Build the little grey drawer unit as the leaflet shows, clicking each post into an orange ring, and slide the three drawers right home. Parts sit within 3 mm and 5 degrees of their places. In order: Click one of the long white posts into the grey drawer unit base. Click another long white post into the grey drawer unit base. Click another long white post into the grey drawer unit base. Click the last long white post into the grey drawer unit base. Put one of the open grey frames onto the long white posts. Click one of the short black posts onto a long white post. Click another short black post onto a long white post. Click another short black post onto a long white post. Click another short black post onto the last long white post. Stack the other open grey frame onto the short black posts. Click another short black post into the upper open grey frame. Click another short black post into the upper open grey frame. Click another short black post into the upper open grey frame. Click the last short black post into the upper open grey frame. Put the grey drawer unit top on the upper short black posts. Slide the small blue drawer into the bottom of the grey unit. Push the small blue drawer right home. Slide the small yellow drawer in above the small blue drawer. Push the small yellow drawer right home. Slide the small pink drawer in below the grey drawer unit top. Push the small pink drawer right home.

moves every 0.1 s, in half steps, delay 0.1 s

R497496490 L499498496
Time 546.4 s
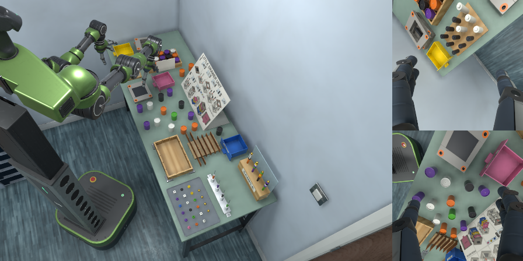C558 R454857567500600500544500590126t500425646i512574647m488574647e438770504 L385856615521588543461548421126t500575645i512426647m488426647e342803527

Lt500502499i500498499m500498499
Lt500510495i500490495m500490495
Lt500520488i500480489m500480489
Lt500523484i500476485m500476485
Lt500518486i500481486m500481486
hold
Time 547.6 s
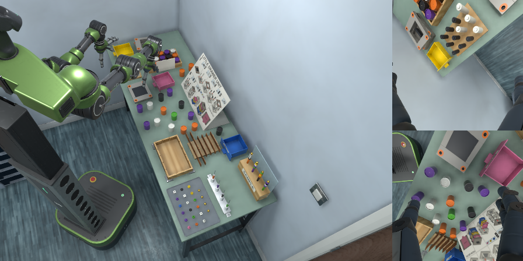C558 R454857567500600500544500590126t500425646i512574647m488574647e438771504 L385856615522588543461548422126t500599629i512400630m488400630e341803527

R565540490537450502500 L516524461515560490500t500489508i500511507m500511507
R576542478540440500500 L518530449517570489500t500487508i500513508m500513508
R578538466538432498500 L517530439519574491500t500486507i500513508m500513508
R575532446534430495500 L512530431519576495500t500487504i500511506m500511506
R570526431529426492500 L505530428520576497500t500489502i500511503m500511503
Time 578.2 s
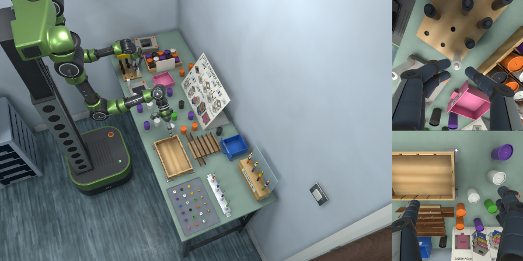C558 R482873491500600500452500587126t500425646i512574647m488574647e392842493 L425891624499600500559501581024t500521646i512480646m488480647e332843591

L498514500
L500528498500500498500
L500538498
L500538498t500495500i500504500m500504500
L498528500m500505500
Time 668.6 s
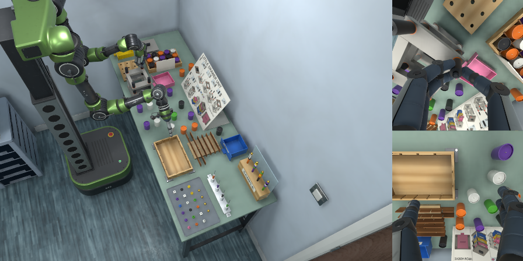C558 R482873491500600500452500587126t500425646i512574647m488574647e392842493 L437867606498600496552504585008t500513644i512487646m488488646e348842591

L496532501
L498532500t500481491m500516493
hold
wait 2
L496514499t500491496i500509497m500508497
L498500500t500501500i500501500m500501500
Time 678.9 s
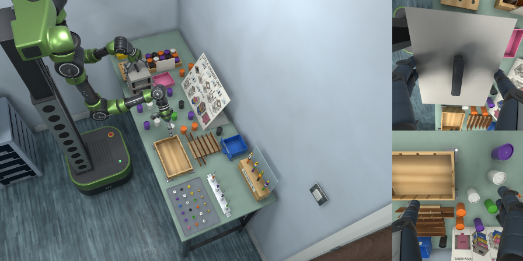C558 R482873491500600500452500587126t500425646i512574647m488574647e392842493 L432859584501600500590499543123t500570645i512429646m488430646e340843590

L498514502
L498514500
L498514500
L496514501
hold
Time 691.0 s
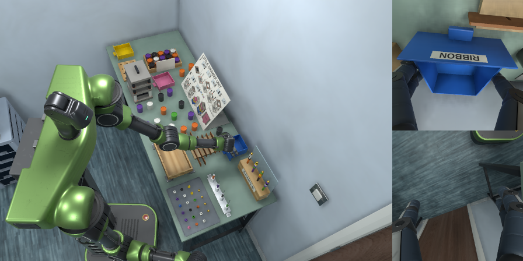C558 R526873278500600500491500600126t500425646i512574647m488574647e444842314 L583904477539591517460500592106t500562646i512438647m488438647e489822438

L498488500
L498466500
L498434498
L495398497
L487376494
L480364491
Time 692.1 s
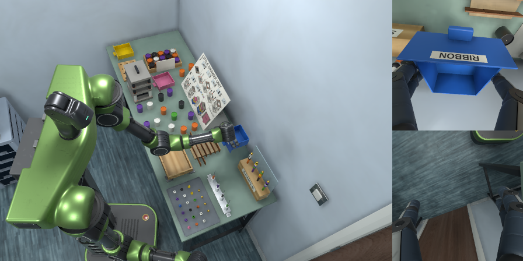C558 R526873278500600500491500600126t500425646i512574647m488574647e444842314 L578871474539591517461500592106t500561646i512438647m488438647e477830435

L387456436500504500500
L379476434500504500500
L376488432500504500500
L376492432500506500500
L376494432500506500500
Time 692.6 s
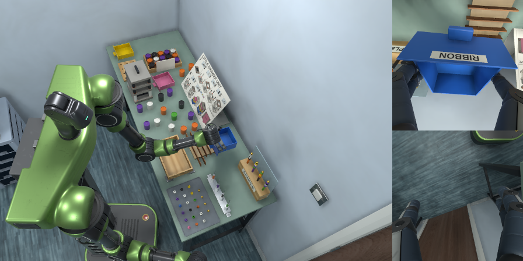C558 R526873278500600500491500600126t500425646i512574647m488574647e444842314 L558860462540590515463500593106t500561646i512438647m488438647e458839430

L376494432500512500500
L375494434500522502500
L375494434500532502500
L375494434500538500500
L377496434500540500500
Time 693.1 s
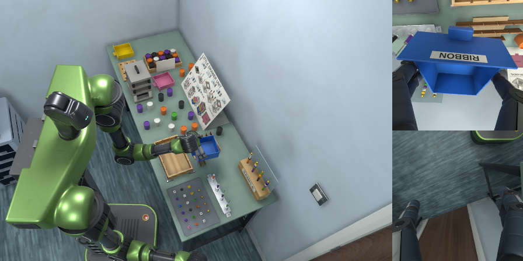C558 R526873277500600500491500600126t500425646i512574647m488574647e444842314 L530858446541590511475500597106t500561646i512438647m488438647e433843428

L377496434500540500500
L379502434500542500500
L379512435498548500500
L390534442498542500500
L408562451498530500500
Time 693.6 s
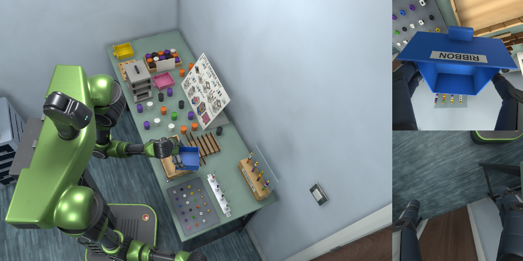C558 R526873277500600500491500600126t500425646i512574647m488574647e444842314 L508858433543590500500499600106t500561646i512438647m488438647e403839435

L434578466
L460576480
L480556491
L491532497
hold
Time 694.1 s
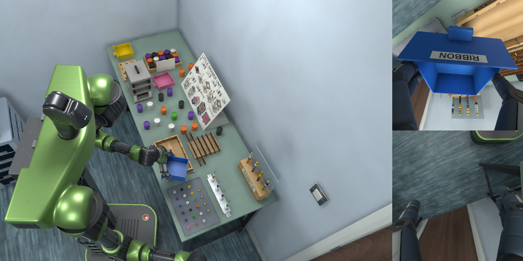C558 R526873278500600500491500600126t500425646i512574647m488574647e444842314 L493872425542590493517500599106t500561646i512438647m488438647e388832447

hold
hold
hold
B499501501
B498507506
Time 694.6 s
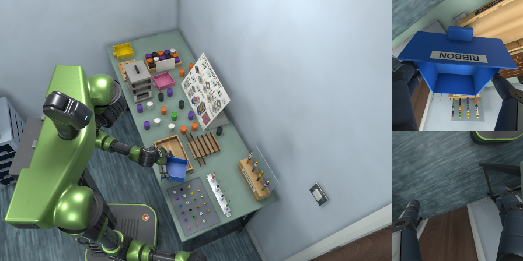C558 R526873278500600500490500600126t500425646i512574647m488574647e444842314 L492873425542590493517500599106t500561646i512438647m488438647e388831447

B495516512
B492525519
B489532526
B487539532
B484546536
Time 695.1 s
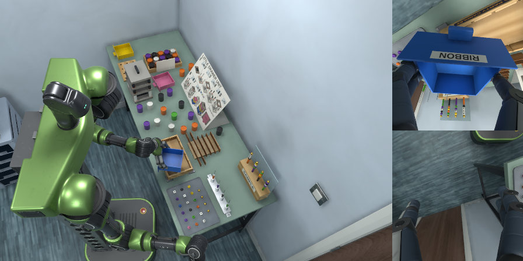C558 R528873298500600501484499599126t500425646i512574647m488574647e444842326 L484873442542590496510500599106t500561646i512438647m488438647e380831456

B482551540
B480555544
B479559548
B477562551
B476564552
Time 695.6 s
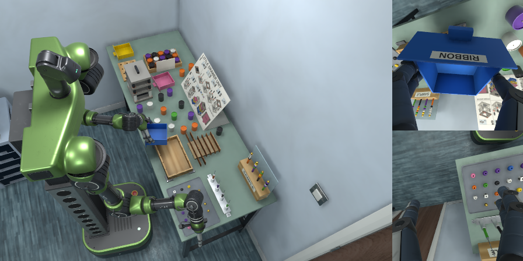C558 R526873348500600501467499595126t500425646i512574647m488574647e439842360 L460873483542590503493500600106t500561646i512438647m488438647e356831478

B476565552
B477565552
B477563551
B478560549
B480556546
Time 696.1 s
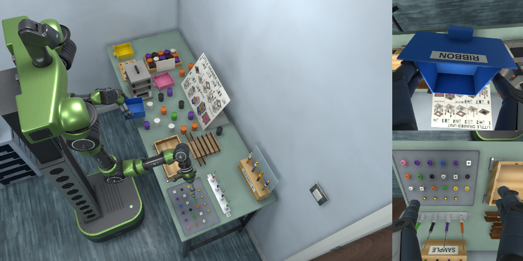C558 R514873406500600500449500586126t500425646i512574647m488574647e426842401 L421873526541590511474500597106t500561646i512438647m488438647e320831500

B482552542
B483547538
B485541533
B488535527
B491527521
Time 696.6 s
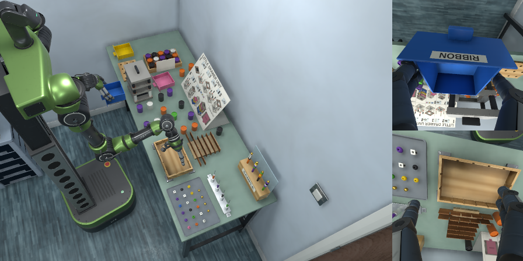C558 R498873444500600500438500578126t500425646i512574647m488574647e410842430 L390873550539590516461501592106t500561646i512438647m488438647e291831512

B494519515
B497511509
hold
hold
hold
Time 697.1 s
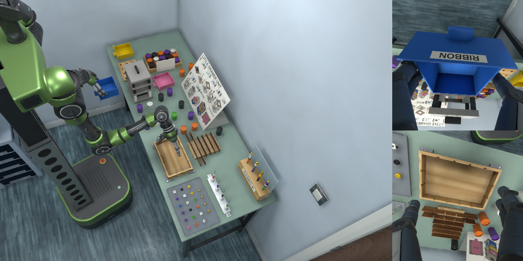C558 R491873457500600500434500575126t500425646i512574647m488574647e404842439 L378873557539590518456500590106t500561646i512438647m488438647e281831515

hold
hold
hold
L501490504
L509488507
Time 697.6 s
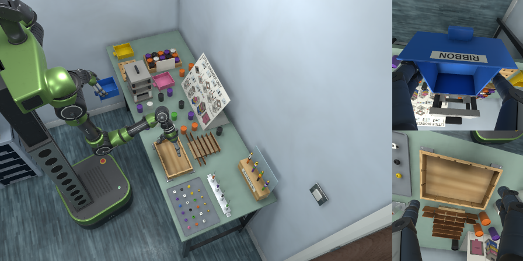C558 R492873457500600500434500575126t500425646i512574647m488574647e404842439 L379873557538590519456500590106t500561646i512438647m488438647e281831515

L524512514
L540548522
L547578531
L552592535
L548596533
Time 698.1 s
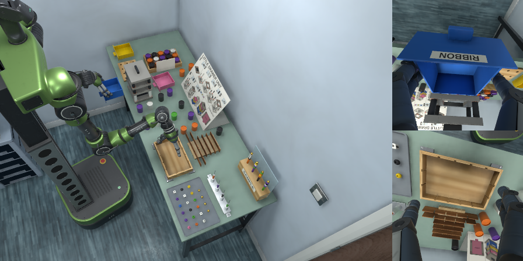C558 R492873457500600500434500575126t500425646i512574647m488574647e404842439 L385881561538590518456500590106t500561646i512438647m488438647e287834514

L543592528500502500500
L531576520
L520556511
L509532505
hold
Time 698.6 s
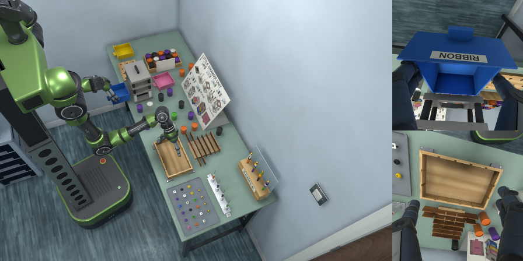C558 R492873457500600500434500575126t500425646i512574647m488574647e404842439 L393896566538591518457500590106t500561646i512438647m488438647e297838514

hold
L498500500
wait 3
L504498501
L513498506
L522498509
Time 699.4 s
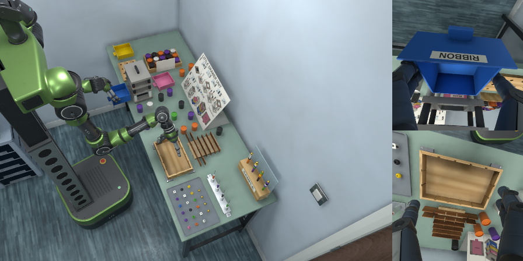C558 R492873457500600500434500575126t500425646i512574647m488574647e404842439 L393898567538591518457500590106t500561646i512438647m488438647e298839514

L526498512
L528498514
L533498515
L539498518
L548498523
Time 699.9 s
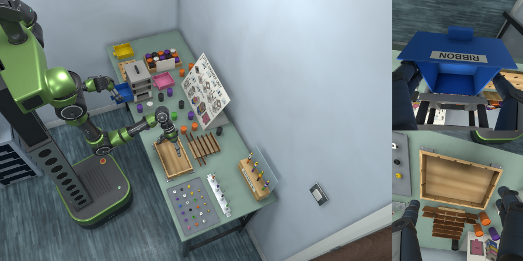C558 R492873457500600500434500575126t500425646i512574647m488574647e404842439 L399898569538591518457500590106t500561646i512438647m488438647e304840516

L552498524
L554498524
L546500521
L535502517
hold
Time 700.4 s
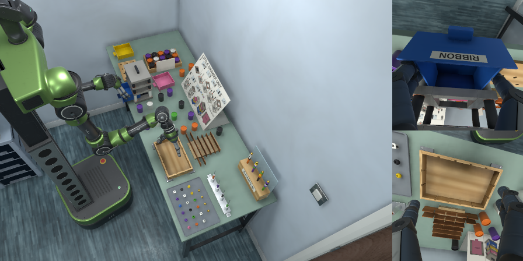C558 R492873457500600500434500575126t500425646i512574647m488574647e404842439 L409898574538591518457500590106t500561646i512438647m488438647e314843519

L509500505
hold
hold
hold
hold
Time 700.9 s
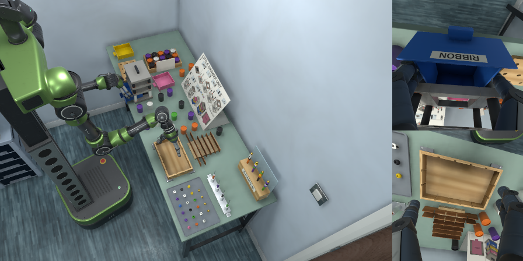C558 R492873457500600500434500575126t500425646i512574647m488574647e404842439 L412899576538591518457500590106t500561646i512438647m488438647e317843520

Lt500491501i500508501m500509501
Lt500499500i500500501m500500501
L498498498t500501500i500498500m500498500
Lt500502500i500497500m500497500
Lt500504500i500497500m500497500
Lt500509500i500493500m500493500
Lt500516497i500485496m500485497
Lt500521491i500479490m500479491
Lt500517491m500483491
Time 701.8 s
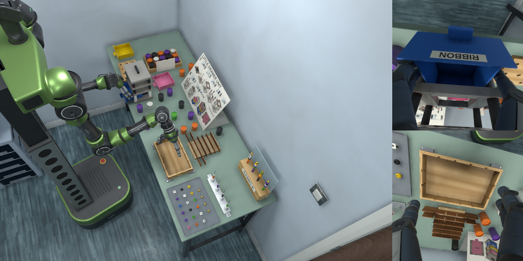C558 R492873457500600500434500575126t500425646i512574647m488574647e404842439 L412899575538591518457500590123t500570645i512430647m488431647e317843520

hold
hold
hold
Lt500504497i500496497m500497497
hold
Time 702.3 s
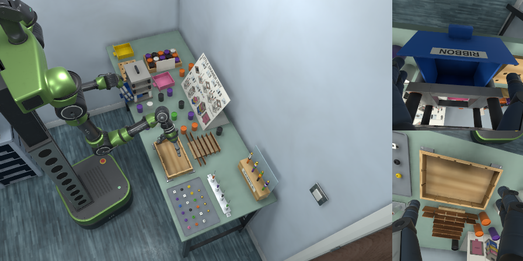C558 R492873457500600500434500575126t500425646i512574647m488574647e404842439 L412899575538591518457500590126t500590636i512411637m488411637e317843520

hold
hold
L487498496
L470496486
L450498477500502500500
L435500469500506500500
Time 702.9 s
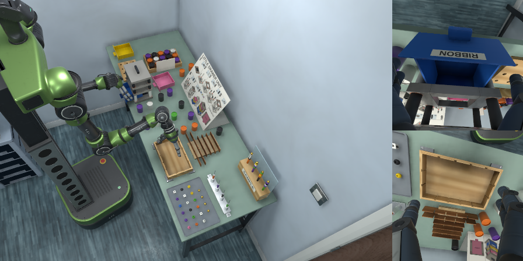C558 R492873457500600500434500575126t500425646i512574647m488574647e404842439 L411898575538591518457500590126t500593633i512408635m488408635e316843520

L437506469500510500500
L448514476500514500500
L465516483500514500500
L480512491
hold
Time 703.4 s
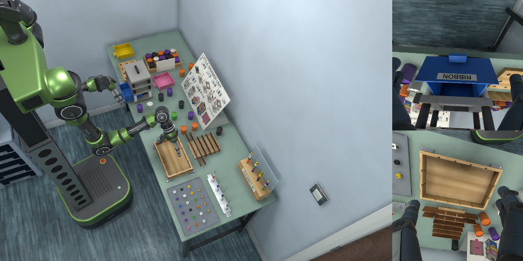C558 R492873457500600500434500575126t500425646i512574647m488574647e404842439 L400900570539591515463500593126t500593633i512408635m488408635e304840515

hold
Lt500492506i500508506m500508506
Lt500488508i500512508m500512508
Lt500487509i500512509m500511508
Lt500488507i500512507m500511507
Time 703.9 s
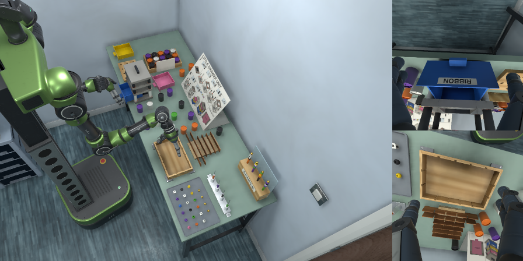C558 R492873457500600500434500575126t500425646i512574647m488574647e404842439 L399901569540591515465500594126t500587638i512414639m488414639e302840515

Lt500489505i500512505m500510505
Lt500488503i500514503m500511504
Lt500493501m500510501
Lt500495500
Lt500497500i500502500m500504500
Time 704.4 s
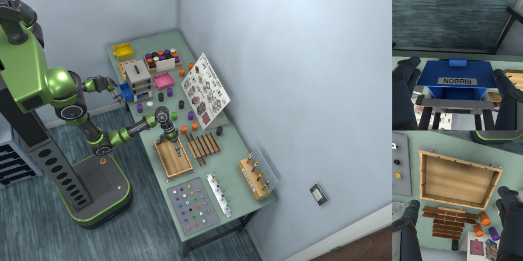C558 R492873457500600500434500575126t500425646i512574647m488574647e404842439 L399901569540591515465500594123t500570646i512431647m488429647e302840515

Lt500495501i500504501m500502501
Lt500499500i500501500m500501500
Lt500494501i500504501m500506501
L505498503t500488502i500509502m500511502
L518498509t500502499i500498499m500499499
L531498516m500495499
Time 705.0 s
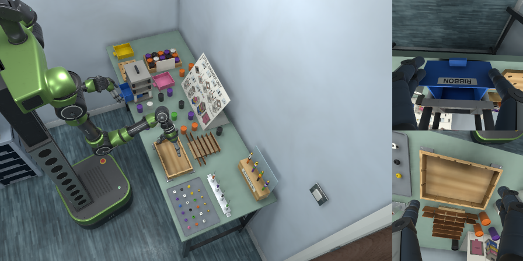C558 R492873457500600500434500575126t500425646i512574647m488574647e404842439 L399901569540591515465500594104t500561647i512439648m488440648e303840515

L539500518
L543500520
L543498520t500501500i500499500m500499500
L541498520
L535498517
